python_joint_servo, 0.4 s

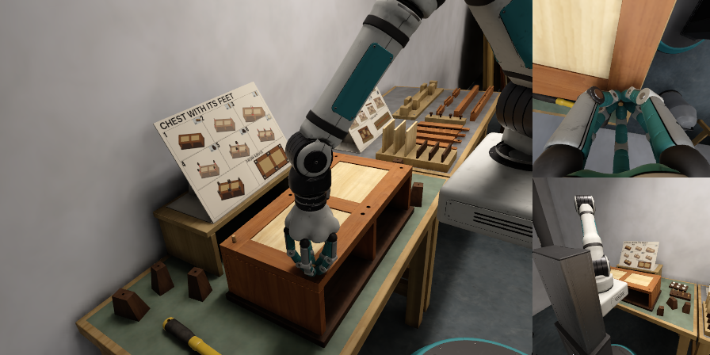R joints -55 27 115 1 36 -91, 336 394 928, 1 2 -100, -82 58 1, 8, tips 0 -13 146, 11 -4 147, 7 9 147, -7 10 147, -12 -4 147. Torso joints 714. Base. Camera -43 878 1457, 63 -63 -46, -74 -66 -11
arm.servo_j([-0.955, 0.474, 2.013, 0.010, 0.631, -1.580])
arm.gripper.move(0.008)
arm.move_thumb(0.000, -0.013, 0.146)
arm.move_index(0.011, -0.004, 0.147)
arm.move_middle(0.007, 0.009, 0.147)
arm.move_ring(-0.007, 0.010, 0.147)
arm.move_little(-0.012, -0.004, 0.147)
torso.move(0.714)
base.move(0.000, 0.000, 0.000)

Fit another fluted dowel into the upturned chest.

arm.gripper.move(0.025)
arm.move_thumb(0.000, -0.020, 0.146)
arm.move_index(0.019, -0.007, 0.146)
arm.move_middle(0.013, 0.017, 0.146)
arm.move_ring(-0.012, 0.017, 0.146)
arm.move_little(-0.021, -0.007, 0.146)
